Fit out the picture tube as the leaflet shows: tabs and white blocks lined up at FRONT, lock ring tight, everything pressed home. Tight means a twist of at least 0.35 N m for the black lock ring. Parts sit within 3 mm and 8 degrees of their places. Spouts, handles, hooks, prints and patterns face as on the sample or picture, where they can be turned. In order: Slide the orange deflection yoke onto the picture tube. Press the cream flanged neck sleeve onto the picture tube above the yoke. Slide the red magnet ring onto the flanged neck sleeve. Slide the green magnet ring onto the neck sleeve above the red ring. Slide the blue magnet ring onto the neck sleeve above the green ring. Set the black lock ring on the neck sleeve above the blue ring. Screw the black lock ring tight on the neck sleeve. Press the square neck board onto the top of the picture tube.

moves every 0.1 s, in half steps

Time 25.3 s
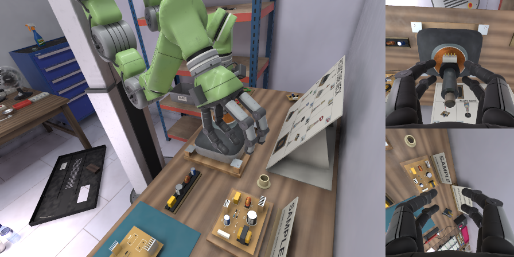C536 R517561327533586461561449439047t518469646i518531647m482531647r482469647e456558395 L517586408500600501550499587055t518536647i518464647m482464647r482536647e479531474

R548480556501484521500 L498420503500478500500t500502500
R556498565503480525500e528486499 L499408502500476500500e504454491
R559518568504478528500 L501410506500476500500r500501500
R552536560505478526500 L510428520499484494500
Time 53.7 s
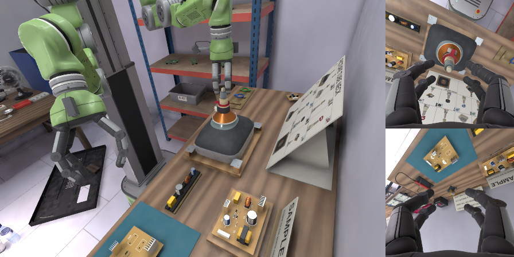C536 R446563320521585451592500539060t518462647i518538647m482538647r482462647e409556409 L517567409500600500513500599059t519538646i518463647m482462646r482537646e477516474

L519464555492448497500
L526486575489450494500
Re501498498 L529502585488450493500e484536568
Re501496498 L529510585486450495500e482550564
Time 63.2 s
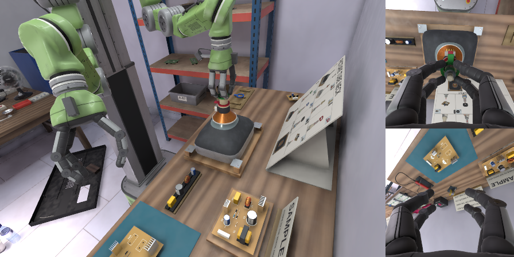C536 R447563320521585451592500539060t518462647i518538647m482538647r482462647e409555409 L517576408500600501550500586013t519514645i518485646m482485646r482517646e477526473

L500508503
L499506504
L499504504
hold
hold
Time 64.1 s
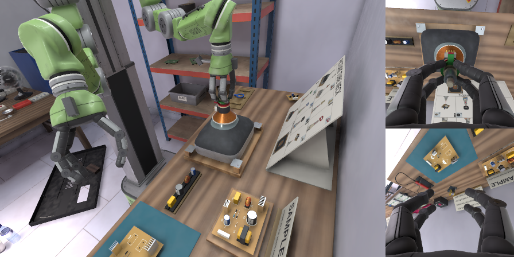C536 R446563321521585451592500539060t518462647i518538647m482538647r482462647e409555409 L517581407500600500550500586013t519514645i518485646m482485646r482517646e477528473

L499520504
hold
hold
hold
L499506504t499492497i500516493m500515494r500483493
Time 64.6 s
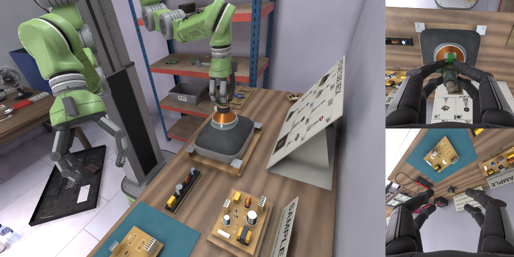C536 R446563321521585451592500539060t518462647i518538647m482538647r482462647e409555409 L517582407500600500550500586013t519514645i518485646m482485646r482517646e477529473

L499502504t499501499i500504497m500503498r500495497
L499500504t499512501i500491500m500490500r500508500
Lt499516502i500486501m500485501r500513501
L498498503t500517502i500484501m500484502r500515501
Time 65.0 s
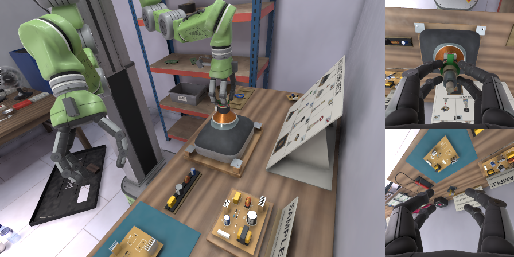C536 R447563320521585451592500539060t518462647i518538647m482538647r482462647e409555409 L517582408500600501550500586033t518526647i518476646m482475646r482525646e477529473

Lt500508501i500490501m500491501r500509501
Lt500502500i500496500m500497500r500503500
hold
L500498503
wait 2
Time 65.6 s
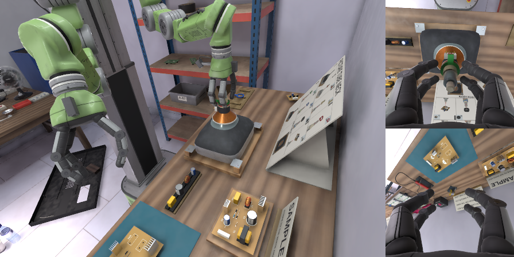C536 R446563320521585451592500539060t518462647i518538647m482538647r482462647e409555409 L517582408500600501550500586044t518530647i518470647m482470646r482530647e477529473

L501498506
hold
hold
hold
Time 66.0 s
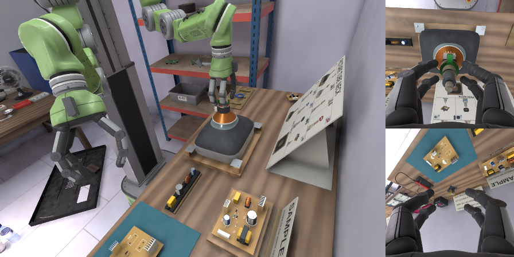C536 R447563321521585451592500539060t518462647i518538647m482538647r482462647e409555409 L517582408500600501550500586044t518530647i518470647m482470646r482530647e477529473

L499480502t500505500i500495500m500494500r500505500
L499458502t500507500i500492500m500492500r500507500
L500432503i500493500r500507500
L501418508500502500500
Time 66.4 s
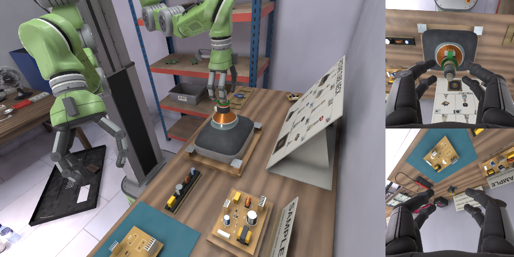C536 R447563320521585451592500539060t518462647i518538647m482538647r482462647e409555409 L517574408500600500550500586056t518536647i518464647m482464646r482536647e477524473

L507424528494502498500e499478517
L512448550489502494500e493506542
Re501496498 L521478571486500489500e486536562
L525500582484500485500
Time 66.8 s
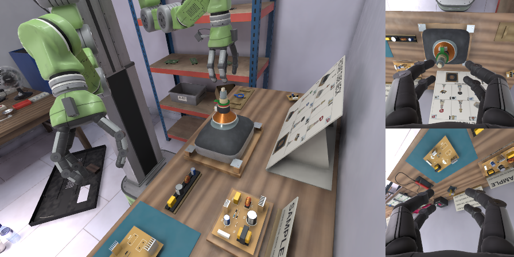C536 R446563320521585451592500539060t518462647i518538647m482538647r482462647e408555409 L520562416505600493551504586058t518537647i518462647m482462646r482538647e475525481

L526516588482500484500
L526520588482500481500
L526526585485498481500
L524530584487498480500
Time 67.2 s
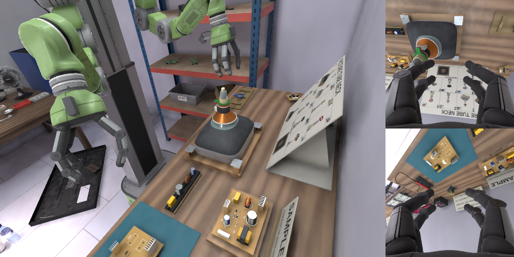C536 R447563321521585451592500539060t518462647i518538647m482538647r482462647e408555409 L526566434518596479552509585058t518537647i518462647m482462646r482538647e468539499

L526534588492500481500
L528538592495498481500
L530542593499498484500
L530544593504498488500
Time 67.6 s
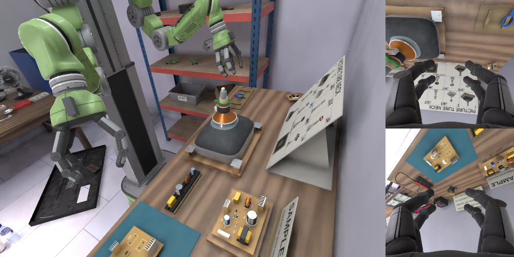C536 R446563321521585451592500539060t518462647i518538647m482538647r482462647e409555409 L533574453531592475552506585058t518537647i518462647m482462646r482538647e458549512

L529546590508498493500
L529550585511498498500
L528552582514498505500
L528552579514498511500
